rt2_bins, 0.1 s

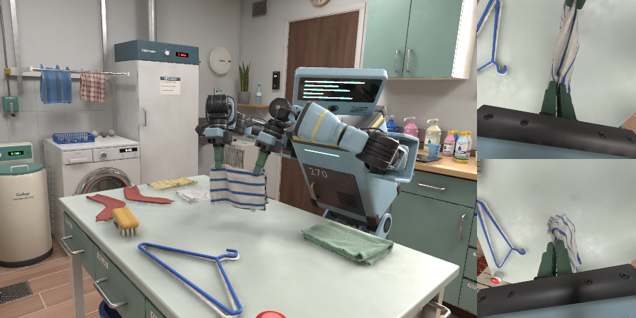R 649 -68 1049, 12 23 -97, -87 -45 -22, 4. L 585 53 1047, 32 -15 -94, -87 -44 -22, 4. Base. Camera 1337 835 1300, -64 -74 -20, -76 65 3

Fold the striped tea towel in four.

0 128 127 128 130 126 117 249 134 129 128 130 128 117 246 128 128 128
